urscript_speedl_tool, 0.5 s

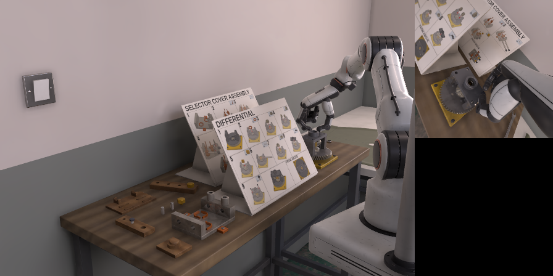R 418 497 1682, 0 100 0, -99 0 17, 5, tips 25 48 155, 26 84 157, 9 63 99, -14 59 89, -31 57 80. Base. Camera 1457, 0 29 96, 100 2 0

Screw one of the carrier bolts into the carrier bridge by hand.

speedl(in_tool([0.000, 0.000, 0.000, 0.00, 0.00, 0.00]), a=5)
rq_move(255)
set_thumb([-0.024, 0.019, -0.002])
set_index([0.020, -0.018, -0.002])
set_middle([0.000, 0.000, 0.000])
set_ring([0.000, 0.000, 0.000])
set_little([0.000, 0.000, 0.000])
set_base([0.000, 0.000, 0.000])
